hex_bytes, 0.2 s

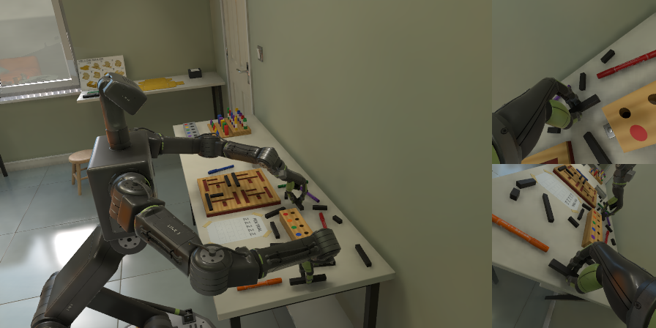R 124 797 913, 0 100 3, -13 -3 99, 10, tips 15 33 124, 23 58 126, 7 57 125, -10 42 57, -22 41 52. L 144 789 1342, 1 100 1, -96 1 -28, 10, tips 15 -33 124, 24 -58 126, 7 -58 125, -10 -42 56, -22 -41 51. Base. Camera 832, -3 42 91, 100 7 0

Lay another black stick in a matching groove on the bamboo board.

7E38367907D77E399CFFF8008008008008008008008008007F480A7FB8008008008519466877F981E953FFF8008008008008008008008008008017E97FB800800800800800800
